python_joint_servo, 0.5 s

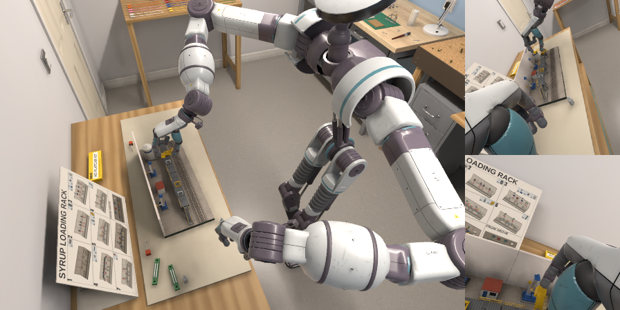R joints 108 45 -115 121 31 -68 109, 678 -110 1027, 20 11 -97, 97 -18 18, 23, tips 21 27 153, 22 86 155, 9 55 85. L joints 39 79 -25 112 106 -66 -43, 541 400 1082, 0 0 -100, -42 91 0, 51, tips 22 -22 153, 30 -93 155, 6 -94 155. Torso joints 542. Base. Camera 686 809 1958, -21 -64 -74, -95 31 -1
right.servo_j([1.891, 0.790, -2.002, 2.113, 0.541, -1.190, 1.895])
right.gripper.move(0.023)
right.move_thumb(0.021, 0.027, 0.153)
right.move_index(0.022, 0.086, 0.155)
right.move_middle(0.009, 0.055, 0.085)
left.servo_j([0.677, 1.381, -0.443, 1.957, 1.841, -1.153, -0.750])
left.gripper.move(0.051)
left.move_thumb(0.022, -0.022, 0.153)
left.move_index(0.030, -0.093, 0.155)
left.move_middle(0.006, -0.094, 0.155)
torso.move(0.542)
base.move(0.000, 0.000, 0.000)

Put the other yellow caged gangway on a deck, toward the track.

right.servo_j([1.848, 0.665, -1.982, 2.125, 0.462, -1.143, 1.912])
right.gripper.move(0.007)
right.move_thumb(0.022, 0.033, 0.152)
right.move_index(0.023, 0.080, 0.154)
